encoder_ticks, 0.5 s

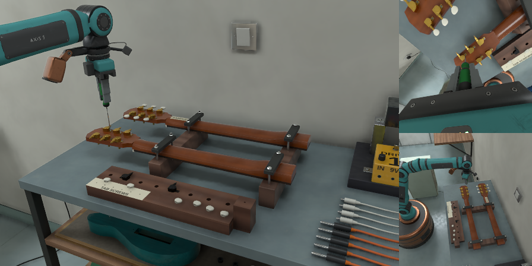R joints 13 13 73 1 93 -161, 774 -157 198, 0 1 -100, -52 -85 -1, 20. Base. Camera -72 -845 555, 83 37 -42, 39 -92 -4
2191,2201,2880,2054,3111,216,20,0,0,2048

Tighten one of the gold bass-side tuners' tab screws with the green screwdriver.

2191,2201,2886,2054,3106,216,0,0,0,2048
